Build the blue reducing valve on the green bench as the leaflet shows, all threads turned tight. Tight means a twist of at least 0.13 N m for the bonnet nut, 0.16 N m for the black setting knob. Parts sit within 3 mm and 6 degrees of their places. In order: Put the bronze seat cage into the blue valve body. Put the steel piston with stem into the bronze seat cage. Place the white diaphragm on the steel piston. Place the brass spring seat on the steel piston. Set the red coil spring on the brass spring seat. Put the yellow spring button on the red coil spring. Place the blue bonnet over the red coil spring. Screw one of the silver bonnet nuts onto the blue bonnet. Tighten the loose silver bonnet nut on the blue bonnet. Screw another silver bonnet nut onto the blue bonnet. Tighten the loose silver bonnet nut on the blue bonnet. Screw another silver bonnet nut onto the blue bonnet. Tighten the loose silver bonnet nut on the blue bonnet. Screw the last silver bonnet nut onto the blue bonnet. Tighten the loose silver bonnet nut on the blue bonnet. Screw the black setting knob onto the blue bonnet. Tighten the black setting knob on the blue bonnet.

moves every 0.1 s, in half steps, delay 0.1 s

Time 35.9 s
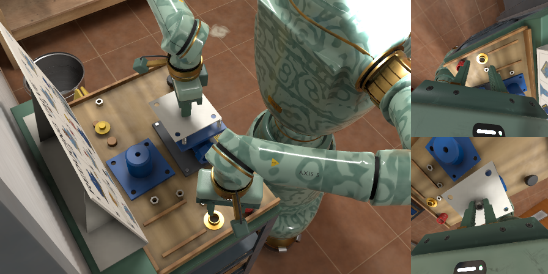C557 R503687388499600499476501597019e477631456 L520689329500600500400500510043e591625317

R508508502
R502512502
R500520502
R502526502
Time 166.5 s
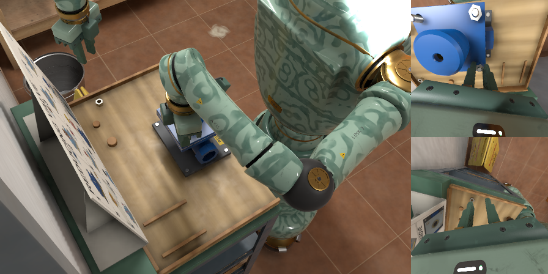C557 R440688427500600500545500589027e469637493 L500693374499600500504500400017e554661330

L502502500500608500500e500500500
L502502498500608498500e502500500
L502502498500602498500e500500500
L502500498500564500500
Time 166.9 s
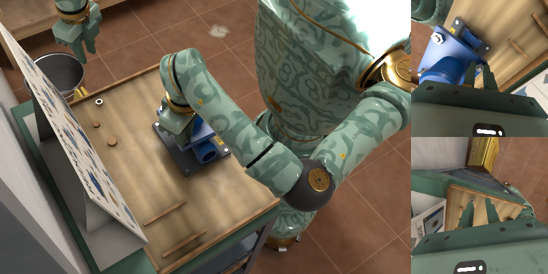C557 R440688427500600500545500589027e469636493 L500693374500600501430500429019e554661330

L500500500500522500500
L500500500
hold
L500500500498500500510
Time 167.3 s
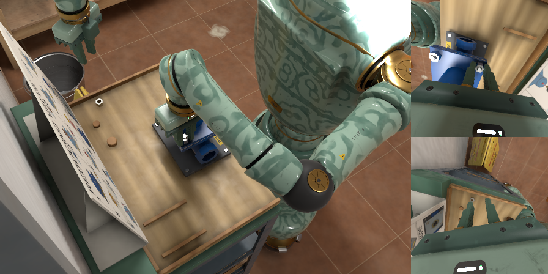C557 R440688427500600500545500589027e469637493 L500694373500600501418500443019e554661330

L500500500498500500508
hold
hold
R502502498 L502494500
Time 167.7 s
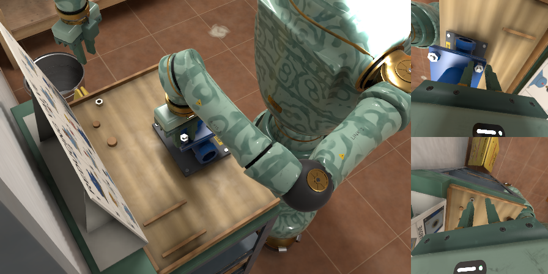C557 R440688427500600500545500589027e469637493 L500694373500600500417500444027e554661330

R506524486 L502472500
R511550472 L506450494500500502523
R515568460 L523454475500498500500
R517574456498502500500 L541472451e547470461
